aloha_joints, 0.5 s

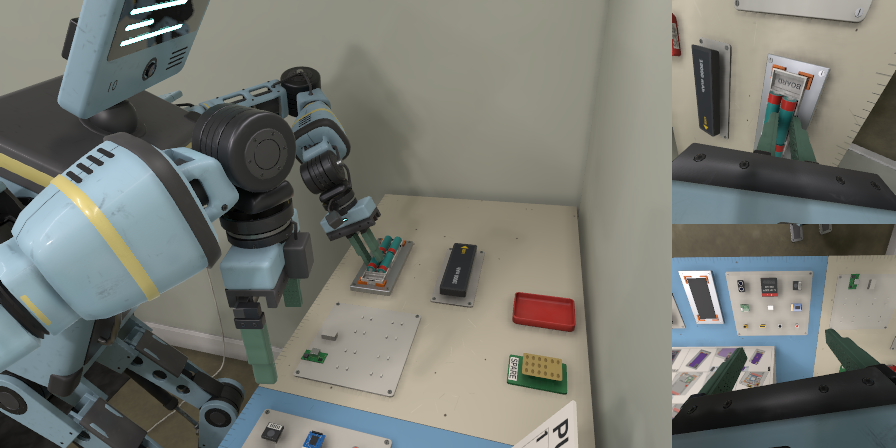R joints 147 59 -93 108 -71 104 -129, 459 -312 247, 0 0 -100, 0 100 0, 110. L joints 131 45 -114 124 60 -63 166, 505 168 37, 43 -10 -90, -88 20 -44, 17. Torso joints 357. Camera 615 -711 590, -18 87 -47, 98 15 -10
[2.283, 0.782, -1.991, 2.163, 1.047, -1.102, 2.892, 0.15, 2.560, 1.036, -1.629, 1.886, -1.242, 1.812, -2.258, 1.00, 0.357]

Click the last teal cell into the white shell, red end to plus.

[2.259, 0.785, -1.979, 2.161, 1.031, -1.107, 2.891, 0.25, 2.557, 1.037, -1.631, 1.888, -1.244, 1.809, -2.258, 1.00, 0.357]
